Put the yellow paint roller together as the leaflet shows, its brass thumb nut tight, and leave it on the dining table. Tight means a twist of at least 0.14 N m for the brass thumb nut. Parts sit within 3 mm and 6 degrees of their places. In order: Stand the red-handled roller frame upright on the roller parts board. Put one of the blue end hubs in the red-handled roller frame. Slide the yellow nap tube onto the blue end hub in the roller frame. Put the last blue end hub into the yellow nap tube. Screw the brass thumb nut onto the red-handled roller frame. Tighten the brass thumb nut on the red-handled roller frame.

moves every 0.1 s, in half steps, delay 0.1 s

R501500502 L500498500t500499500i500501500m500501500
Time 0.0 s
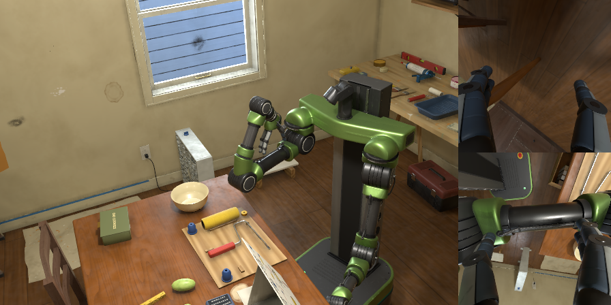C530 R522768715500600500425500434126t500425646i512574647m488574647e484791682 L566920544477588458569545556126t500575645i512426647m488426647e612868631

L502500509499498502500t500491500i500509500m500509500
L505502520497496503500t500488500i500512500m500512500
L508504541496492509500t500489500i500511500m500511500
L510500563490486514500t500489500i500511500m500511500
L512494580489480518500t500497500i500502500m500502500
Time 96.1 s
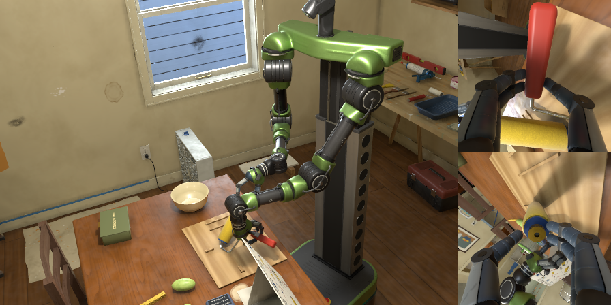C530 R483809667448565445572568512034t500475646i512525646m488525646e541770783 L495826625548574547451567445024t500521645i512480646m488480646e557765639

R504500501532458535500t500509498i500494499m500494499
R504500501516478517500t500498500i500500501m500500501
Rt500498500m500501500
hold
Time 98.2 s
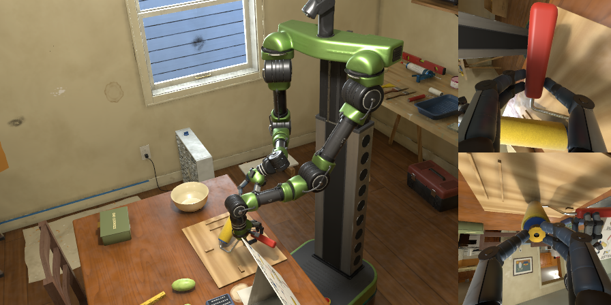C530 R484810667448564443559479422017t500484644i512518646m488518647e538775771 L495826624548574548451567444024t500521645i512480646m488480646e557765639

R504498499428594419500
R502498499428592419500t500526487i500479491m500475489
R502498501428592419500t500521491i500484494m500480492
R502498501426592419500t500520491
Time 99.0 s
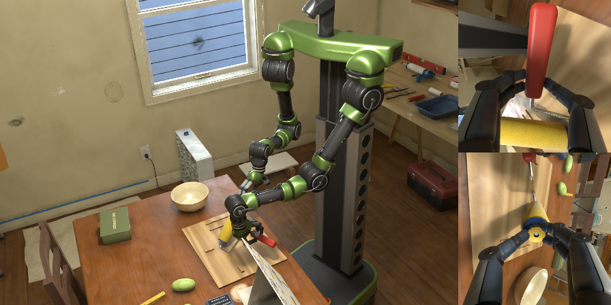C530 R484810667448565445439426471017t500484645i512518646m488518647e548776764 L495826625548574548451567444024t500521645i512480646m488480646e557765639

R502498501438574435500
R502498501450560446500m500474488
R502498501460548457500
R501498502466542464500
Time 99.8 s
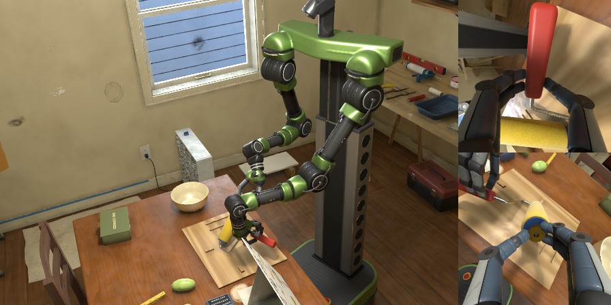C530 R484809666449565444415471545017t500484645i512517646m488518647e559773766 L495826625548574548451567444024t500521645i512480646m488480646e557765639

R501498502471536470500
R499498502471536470500
R499498502471536470500
R499498502475530475500
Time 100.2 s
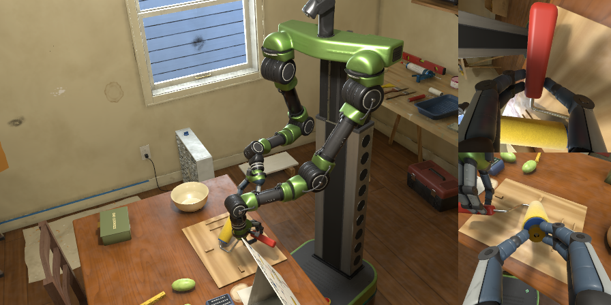C530 R484809666449565444423495564016t500484645i512515645m488519647e562772768 L495826625548574548451567444024t500521645i512480646m488480646e557765639

Ri500481491m500472487
hold
R501500502496504499500
hold
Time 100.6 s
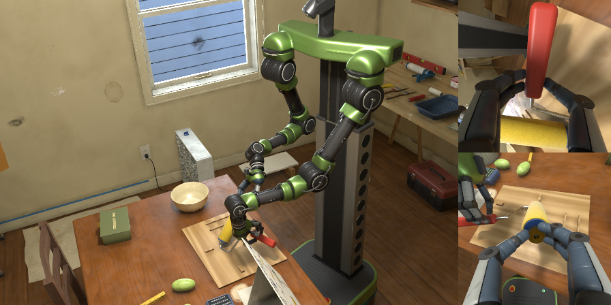C530 R484809666449565444428504570016t500484645i512513645m488519647e564771768 L495826625548574547451567444024t500521645i512480646m488480646e557765639

Ri500484492
hold
R501498502498502499500
R499498502492512492500
R499498502484522483500
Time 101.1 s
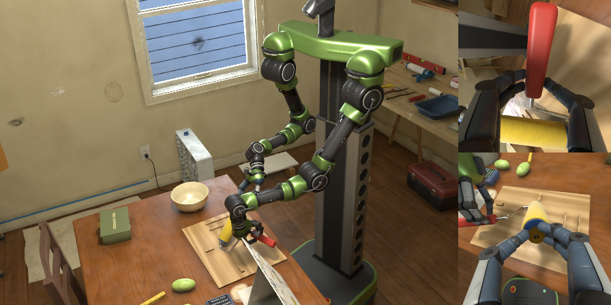C530 R484809666449565444430506571016t500484645i512513645m488519647e564771769 L495826625548574547451567444024t500521645i512480646m488480646e557765639

R501498502483520485500
hold
R501498502i500487494m500469486
hold
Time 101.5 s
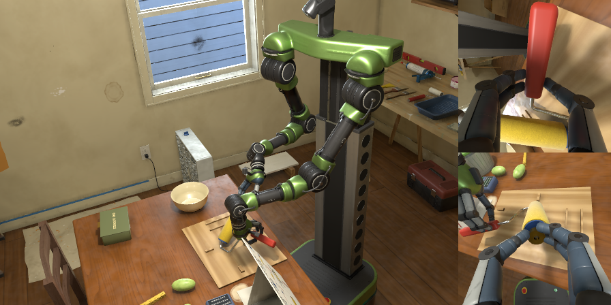C530 R484809666449565443437516576014t500484645i512510644m488520647e565770770 L495826625548574547451567444024t500521645i512480646m488480646e557765639

hold
Rt500515494i500495498m500483495
Rt500501500i500501500m500499500
Rt500498500i500502500m500501500
Rt500497500i500503500m500502500
Rt500497500i500503500m500503500
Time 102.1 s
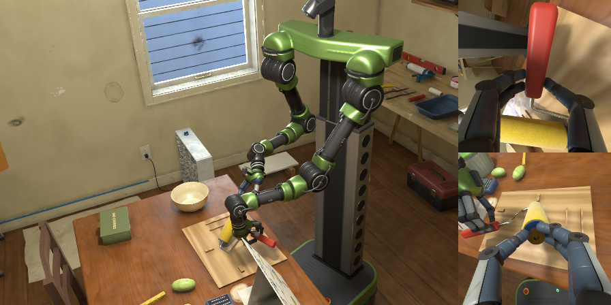C530 R484809667449564443437516576020t500481645i512513644m488522648e565770770 L495826625548574547451567444024t500521645i512480646m488480646e557765639

Rt500492500i500510501m500507499
Rt500489500i500516502m500508499
Rt500491500i500518502m500505499
Rt500496500i500509502m500502500
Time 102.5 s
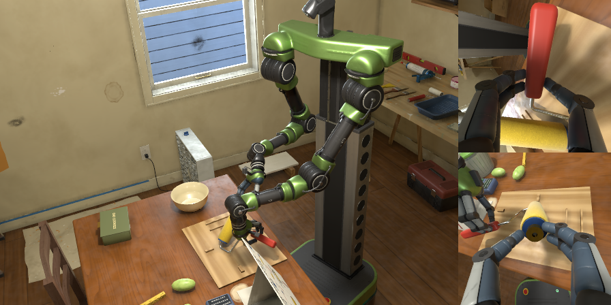C530 R484809667449564443437516576039t500471645i512526646m488529647e565770770 L495826625548574547451567444024t500521645i512480646m488480646e557765639

Ri500503501
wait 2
R503498503
R505494503
R510490509
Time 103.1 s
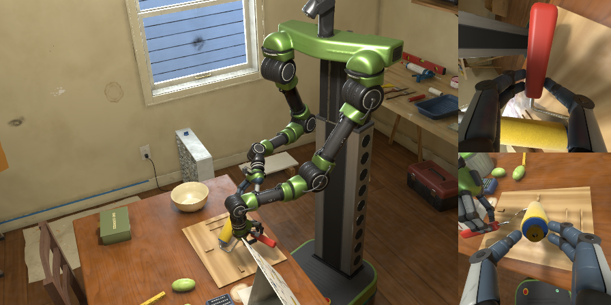C530 R484809667449564443437516576042t500471645i512529647m488529647e565770770 L495826625548574548451567444024t500521645i512480646m488480646e557765639

R513484514
R520480520 L503500503500500500500
R525476525 L505502503497500503500
R529472530 L510508509491500510500
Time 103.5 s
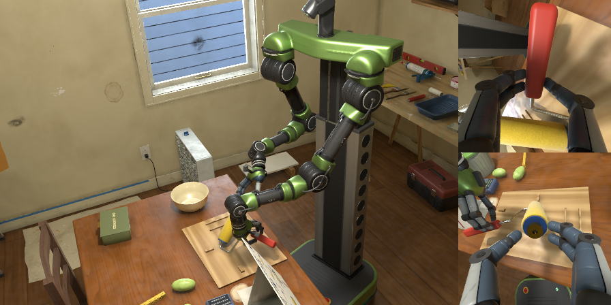C530 R487806669449564443437516576042t500471645i512529647m488529647e568768772 L495826625547574547451567444024t500521645i512480646m488480646e558765639

R533472533 L515516512483498518500
R531474533 L520522518479498524500
R526480525 L524522521477498527500
R518486517 L526524521476498529500
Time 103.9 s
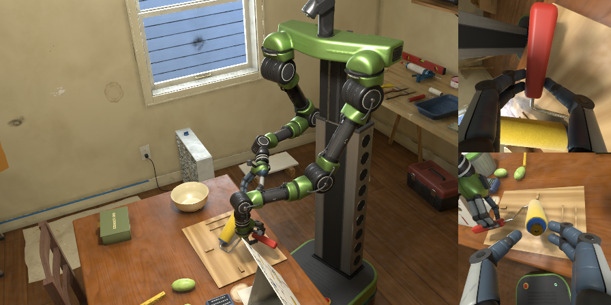C530 R491802674449564443437516576042t500471645i512529647m488529647e574763776 L497829626539583540445556438024t500521645i512481646m488480646e568772644

L524524519474498530500
L522528518475498533500
L522528518475496533500
L520528518477498531500
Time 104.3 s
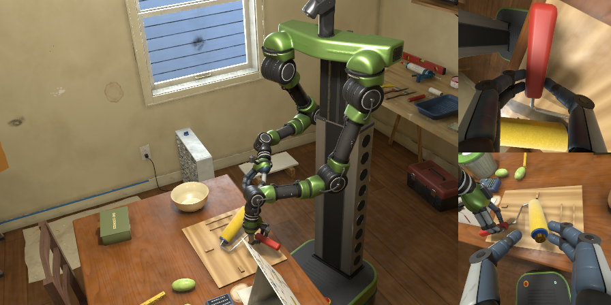C530 R492801676449564443437516576042t500471645i512529647m488529647e575762777 L500834629522594527437535431024t500521645i512481646m488480646e584778651

L519528515478498529500
L515526512481498526500
L512522509484498521500t500474489i500524489m500525488
L508518508489498518500
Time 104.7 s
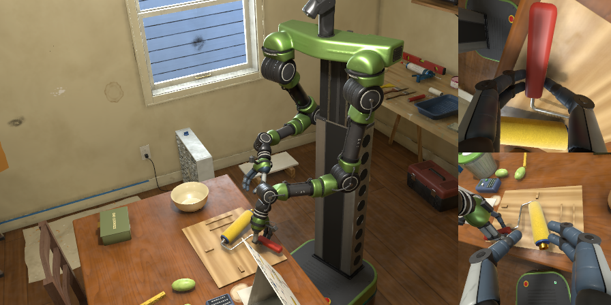C530 R492801676449564443437516576042t500471645i512529647m488529647e575762777 L502839631504599513434513426024t500521645i512480646m488480646e596780655

L507514506490498514500
L507512506493500513500
L505508503496500509500
L503504503497500505500
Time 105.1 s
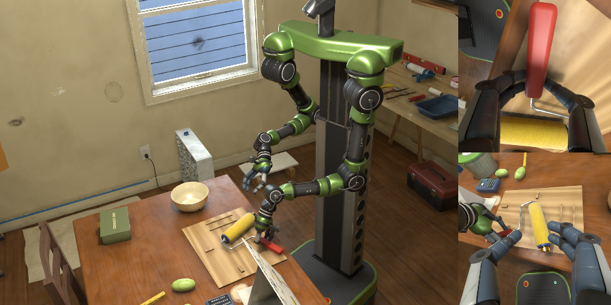C530 R492801676449564443437516576042t500471645i512529647m488529647e575762777 L503842632497600508433504426024t500521645i512480646m488480646e601781657

L504502501
hold
hold
L502502501502500501500
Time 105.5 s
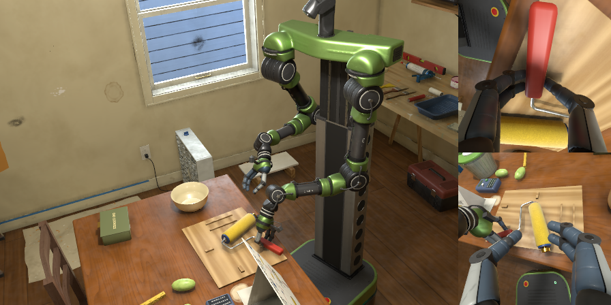C530 R492801676448564443437516576042t500471645i512529647m488529647e575762777 L503842632495600507433502425024t500521645i512481646m488480646e602781657

hold
Lt500486495i500513495m500513495
Lt500501500i500501500m500501500
L502502501500500500500t500502500i500499500m500499500
Lt500502500i500497500m500497500
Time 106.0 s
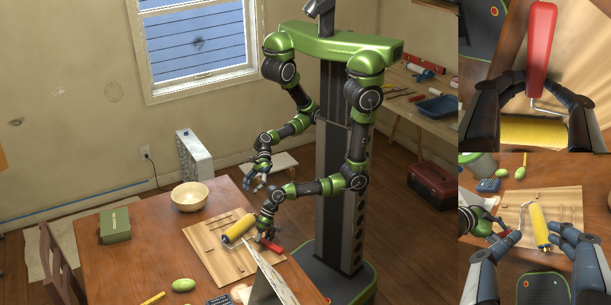C530 R492801676448564443437516576042t500471645i512529647m488529647e575762777 L503842632495600507433502425028t500524645i512479646m488479646e602781657

L502502501t500503500i500496500m500496500
Lt500507500i500491500m500491500
Lt500509500
Lt500506500
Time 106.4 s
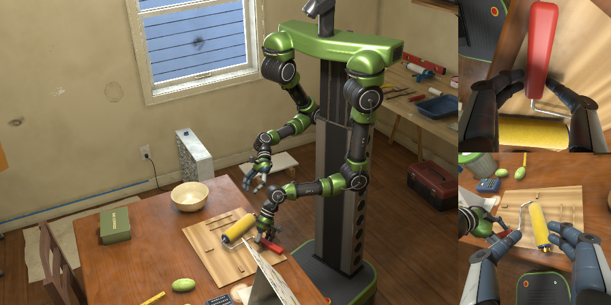C530 R492801676448564443437516576042t500471645i512529647m488529647e575762777 L503842632495600507433502425040t500529645i512472646m488472646e602781657

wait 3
Li500499501
L500496500
L502490501
L502478499
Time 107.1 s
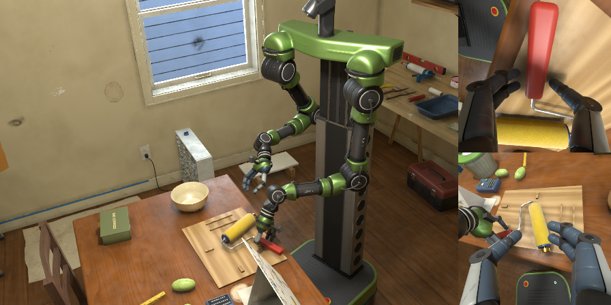C530 R492801676448564443437516576042t500471645i512529647m488529647e575762777 L503842632495600507433502425046t500532645i512469647m488470646e602781657

L502464499
L502446499
L502432499
L503420497
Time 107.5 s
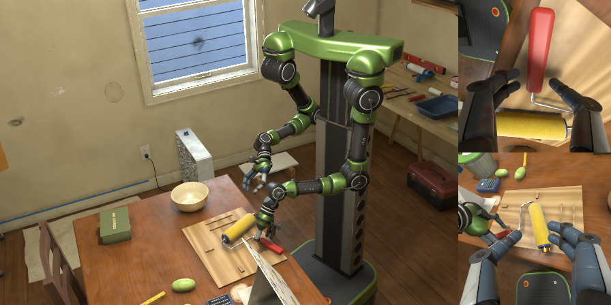C530 R492801676448564443437516576042t500471645i512529647m488529647e575762777 L503836632495600507433502425046t500532645i512469647m488470646e603781657

L503414497
L502420499
L502438499
L502460499
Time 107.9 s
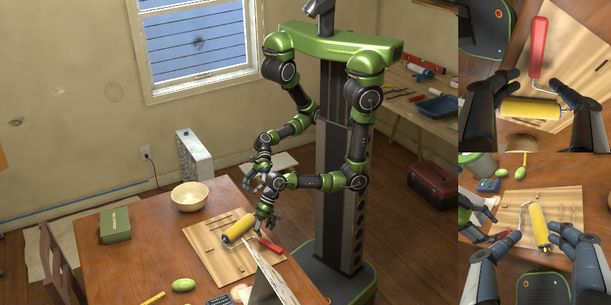C530 R492801676448564443437516576042t500471645i512529647m488529647e575762777 L504822632495600507433502425046t500532645i512469647m488470646e602781657

L502478501
L502490501
hold
hold
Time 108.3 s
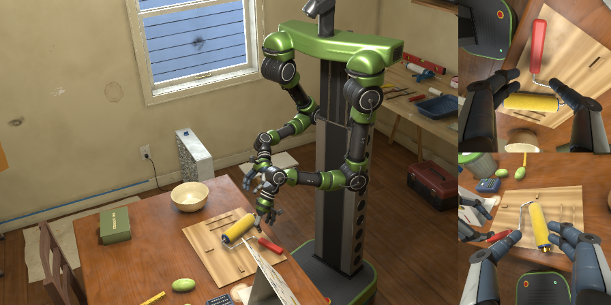C530 R492801676448564443437516576042t500471645i512529647m488529647e575762777 L504819631495600507433502425046t500532645i512469647m488470646e601781656

hold
hold
hold
hold
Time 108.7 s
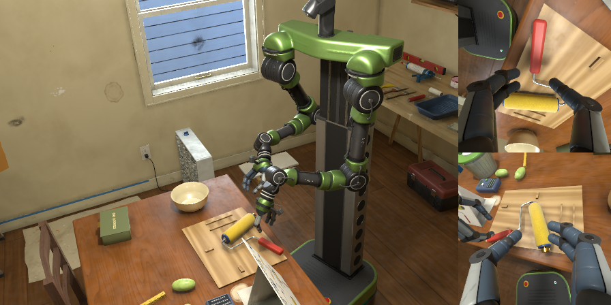C530 R492801676448564443437516576042t500471645i512529647m488529647e575762777 L504819631495600507433502425046t500532645i512469647m488470646e601781656

hold
hold
hold
hold
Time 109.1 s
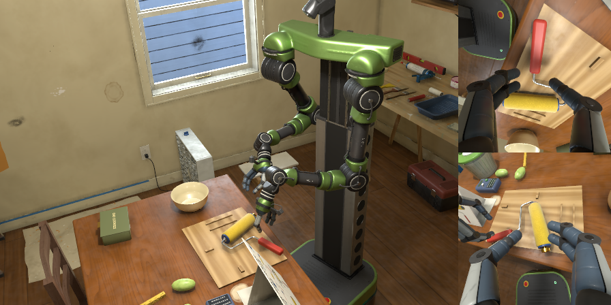C530 R492801676448564443437516576042t500471645i512529647m488529647e575762777 L504819631495600507433502425046t500532645i512469647m488470646e601781656

done
